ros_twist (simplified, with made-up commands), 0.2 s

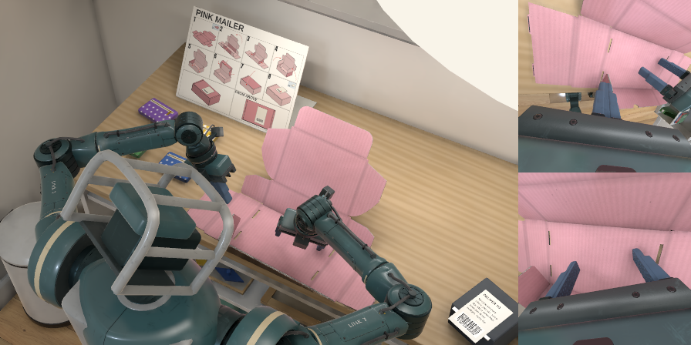R 496 -30 790, 25 33 -91, 28 -92 -26, 91. L 465 151 864, 2 -37 -93, -2 -93 37, 0. Base. Camera -535 -647 2340, 55 39 -74, 53 -85 -5

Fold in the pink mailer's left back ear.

right_twist: {linear: {x: 0.000, y: 0.000, z: 0.000}, angular: {x: 0.00, y: 0.00, z: 0.00}}
right_gripper: {position: 0.092}
left_twist: {linear: {x: 0.147, y: 0.146, z: -0.029}, angular: {x: -0.62, y: 0.04, z: -0.01}}
left_gripper: {position: 0.000}
cmd_vel: {linear: {x: 0.000, y: 0.000}, angular: {z: 0.00}}
